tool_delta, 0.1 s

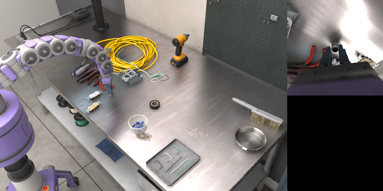R -284 1137 1328, 0 100 1, -1 1 -100, 25. Base. Camera 1178, -4 67 74, 100 7 0

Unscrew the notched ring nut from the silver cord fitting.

R500500501500500491475 B500500500
